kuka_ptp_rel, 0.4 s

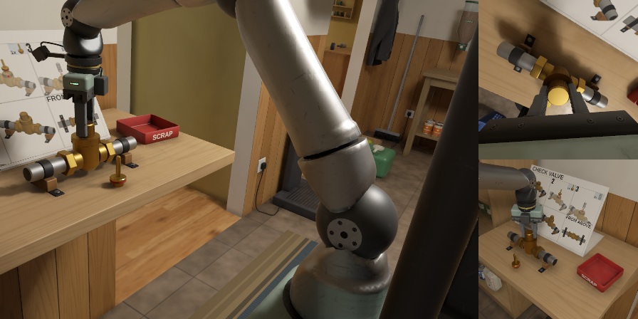R joints -1 33 2 78 -1 69 -32, 627 21 988, 0 0 -100, 57 -82 0, 35. Torso joints 456. Camera -68 549 1297, 47 -80 -38, -83 -54 12

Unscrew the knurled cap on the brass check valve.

PTP_REL {A1 5.50, A2 0.36, A3 8.34, A4 0.04, A5 -4.81, A6 0.22, A7 -44.66}
GRIP(0.0)
